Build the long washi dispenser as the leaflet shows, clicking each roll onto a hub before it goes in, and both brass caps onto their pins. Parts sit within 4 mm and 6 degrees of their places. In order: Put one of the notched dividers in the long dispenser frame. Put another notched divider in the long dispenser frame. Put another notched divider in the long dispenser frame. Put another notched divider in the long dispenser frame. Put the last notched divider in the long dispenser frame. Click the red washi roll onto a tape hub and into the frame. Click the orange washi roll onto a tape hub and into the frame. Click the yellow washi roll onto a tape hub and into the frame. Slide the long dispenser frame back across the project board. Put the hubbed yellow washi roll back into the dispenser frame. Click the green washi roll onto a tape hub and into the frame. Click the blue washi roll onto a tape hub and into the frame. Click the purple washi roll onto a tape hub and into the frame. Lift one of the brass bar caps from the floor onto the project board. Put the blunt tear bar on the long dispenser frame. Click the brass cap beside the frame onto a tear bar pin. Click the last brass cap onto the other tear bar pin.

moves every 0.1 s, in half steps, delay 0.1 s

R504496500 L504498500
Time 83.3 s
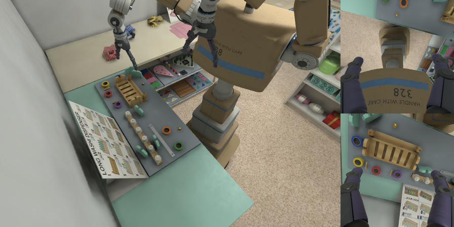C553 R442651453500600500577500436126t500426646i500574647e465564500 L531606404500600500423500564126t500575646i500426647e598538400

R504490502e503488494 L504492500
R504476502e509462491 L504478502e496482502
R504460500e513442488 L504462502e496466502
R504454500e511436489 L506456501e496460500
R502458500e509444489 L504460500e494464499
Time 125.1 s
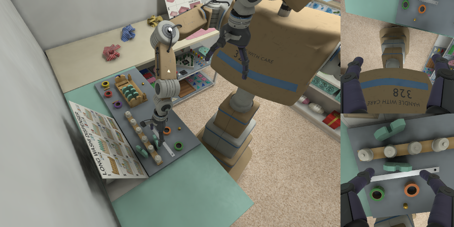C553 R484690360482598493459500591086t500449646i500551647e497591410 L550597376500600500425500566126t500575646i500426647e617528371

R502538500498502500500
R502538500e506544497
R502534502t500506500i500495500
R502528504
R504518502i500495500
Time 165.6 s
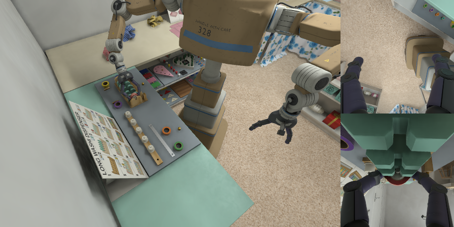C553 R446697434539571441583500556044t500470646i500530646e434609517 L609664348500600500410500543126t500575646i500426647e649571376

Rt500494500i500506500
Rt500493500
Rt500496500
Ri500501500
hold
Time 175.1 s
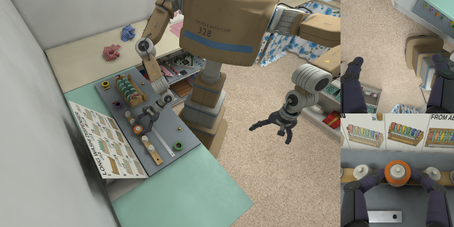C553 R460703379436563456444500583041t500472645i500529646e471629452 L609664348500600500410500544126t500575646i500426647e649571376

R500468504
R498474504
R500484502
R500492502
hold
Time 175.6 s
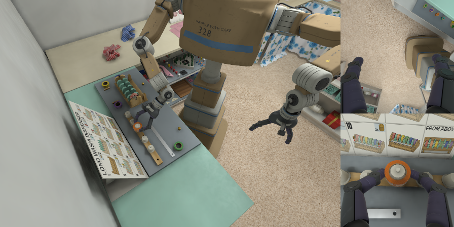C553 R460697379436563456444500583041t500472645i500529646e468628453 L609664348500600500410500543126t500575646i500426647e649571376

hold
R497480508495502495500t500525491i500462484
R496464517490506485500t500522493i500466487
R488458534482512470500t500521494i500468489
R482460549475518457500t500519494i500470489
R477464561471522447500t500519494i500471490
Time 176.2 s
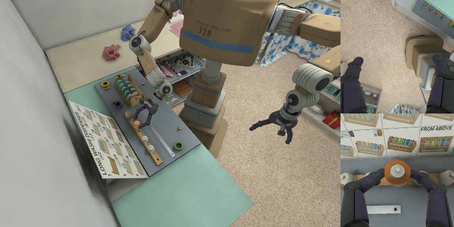C553 R459691383441567454448512584041t500471645i500529646e462628459 L609664348500600500410500544126t500575646i500426647e649571376

R474468572471526441500t500518495i500473491e441524610
R471472576474528439500e451518611
R469474580476528438500t500517495i500474491
R469480580482530438500
R472482582486530437500i500474492
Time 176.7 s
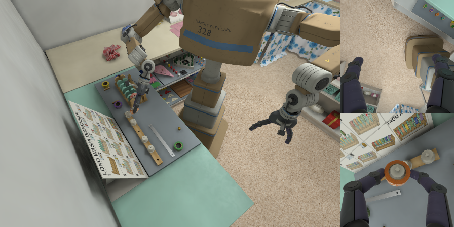C553 R453684403471579445491554583041t500471645i500529646e445632493 L609664348500600500410500543126t500575646i500426647e649571376

R472484584490530435500i500475492
R472486584494532434500
R472488582498532434500
R473490580500532434500
R473492578504532433500
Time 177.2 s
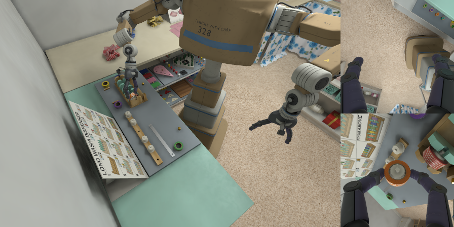C553 R446681424502583444546549574041t500471645i500529646e437618520 L609664348500600500410500543126t500575646i500426647e649571376

R475498574510532434500
R477508563513528438500
R480518555513526444500
R488528536511518460500
R496532521507510477500
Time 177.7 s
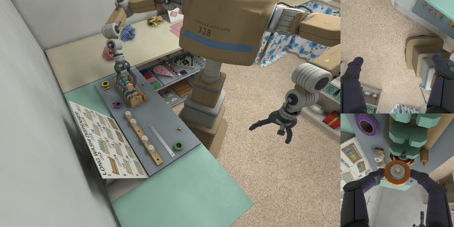C553 R441682440530579446579511560041t500471645i500529646e437610527 L609664348500600500410500543126t500575646i500426647e649571376

R501522508505504489500
R502506504502502498500
hold
hold
hold
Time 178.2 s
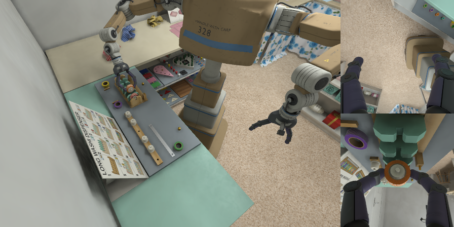C553 R441687442536577447583500556041t500471645i500529646e437613526 L608664348500600500410500543126t500575646i500426647e649571376

hold
hold
R504496502
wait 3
R504498502
R506500501
R506504501
R504506502
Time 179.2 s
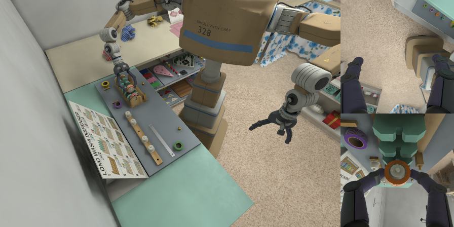C553 R441688442536577447583500556041t500471645i500529646e438613526 L609664348500600500410500543126t500575646i500426647e649571376

R502508502
R502512502
R502514502
R502514502
R502514502
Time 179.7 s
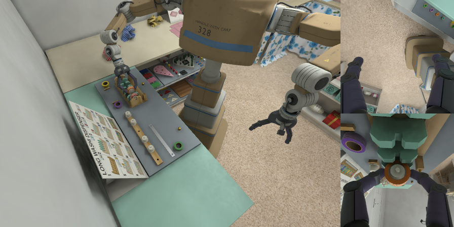C553 R441691442536577447583500556041t500471645i500529646e438616525 L609664348500600500410500543126t500575646i500426647e649571376

R504516502
R504518502
R502514502
R502510502500500502500
R502504502
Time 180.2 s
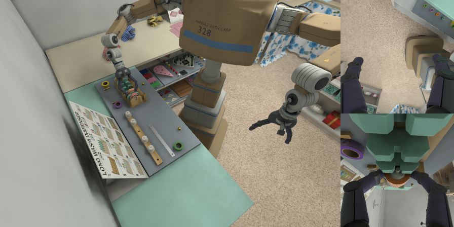C553 R441696442536577447583500556041t500471645i500529646e439619524 L609664348500600500410500543126t500575646i500426647e649571376

hold
R502498502
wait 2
Rt500513497i500481495
Rt500504499i500493499
Rt500499500i500501500
Rt500497500i500503500
Rt500495500i500505500
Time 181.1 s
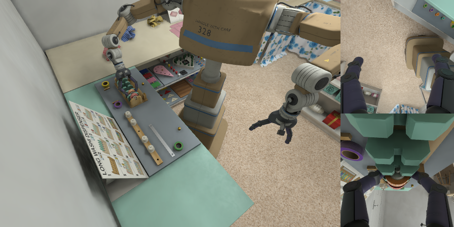C553 R441697442535577447583501556045t500469646i500531646e439619524 L609664348500600500410500543126t500575646i500426647e649571376

Rt500494500i500506500
hold
hold
Ri500501500
hold
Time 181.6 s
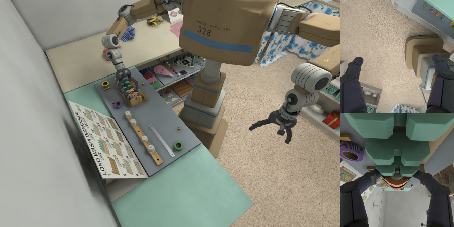C553 R441697442535577447583501556057t500463646i500536646e439619524 L609664348500600500410500543126t500575646i500426647e649571376

hold
hold
hold
hold
hold
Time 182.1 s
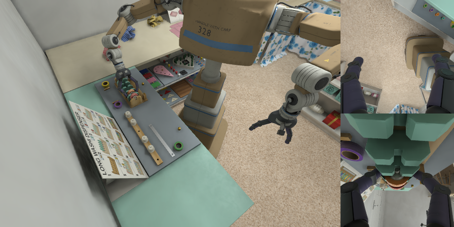C553 R441697442535577447583501556057t500463646i500536646e439619524 L609664348500600500410500543126t500575646i500426647e649571376

hold
R502496500502504498500
R504494498503508494500
R505490493505514491500
R505488491506522487500
R507486491508528481500
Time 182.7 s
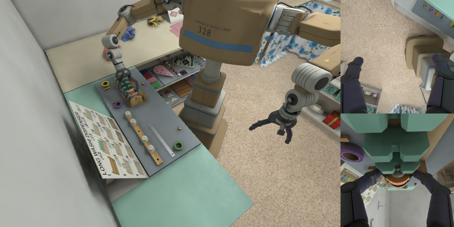C553 R442696440535577447587495550057t500463646i500537646e439620524 L609664348500600500410500543126t500575646i500426647e649571376

R508482487509534477500
R508480485511540473500e508518501
R506478485512546468500e510522503
R504476485514550464500e510518503
R502472486515556460500e510516503
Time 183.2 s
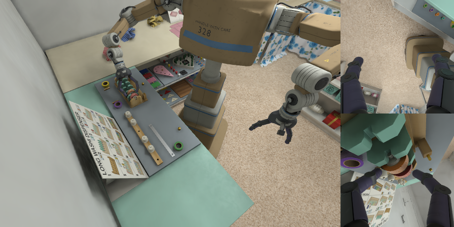C553 R443692436534574442594469514058t500463646i500537646e441622525 L609664348500600500410500543126t500575646i500426647e649571376

R500470486517560456500e511518505
R499470488518564451500e511518507
R495468491518566449500e513518506
R489466493518570447500
R488466497516574446500
